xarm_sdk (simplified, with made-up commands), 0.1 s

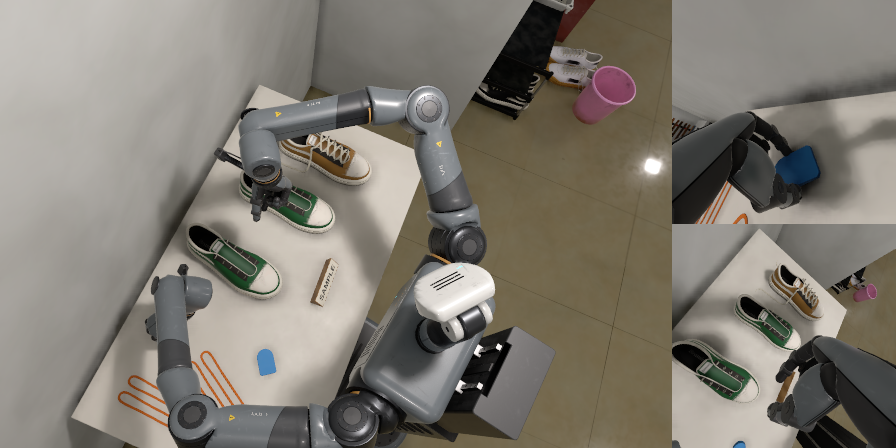R 493 -71 334, -14 56 -81, -6 -82 -56, 16, tips 17 24 124, 25 68 125, 6 44 75, -13 40 67. L 583 252 17, -11 9 -99, -50 -86 -2, 23, tips 16 -18 124, 26 -71 125, 6 -44 70, -13 -40 62. Base. Camera 227 271 1452, 9 -34 -93, -84 -53 11
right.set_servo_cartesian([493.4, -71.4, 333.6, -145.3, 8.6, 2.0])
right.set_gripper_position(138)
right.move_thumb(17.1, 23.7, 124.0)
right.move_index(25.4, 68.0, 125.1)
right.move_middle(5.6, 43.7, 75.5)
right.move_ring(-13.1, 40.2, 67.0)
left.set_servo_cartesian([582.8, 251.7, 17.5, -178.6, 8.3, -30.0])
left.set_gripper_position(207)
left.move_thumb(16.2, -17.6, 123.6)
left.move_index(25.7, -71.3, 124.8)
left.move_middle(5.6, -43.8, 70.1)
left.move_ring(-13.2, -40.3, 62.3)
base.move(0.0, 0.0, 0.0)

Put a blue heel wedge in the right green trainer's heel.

right.set_servo_cartesian([493.5, -71.3, 333.5, -145.3, 8.6, 2.0])
right.move_thumb(17.1, 24.0, 124.0)
right.move_index(25.5, 67.9, 125.3)
right.move_ring(-13.1, 41.0, 66.5)
left.set_servo_cartesian([582.8, 252.3, 17.6, -178.7, 8.3, -30.0])
left.set_gripper_position(78)
left.move_thumb(17.6, -27.8, 122.5)
left.move_index(24.8, -61.1, 122.7)
left.move_middle(5.6, -43.8, 67.6)
left.move_ring(-13.2, -40.3, 60.4)
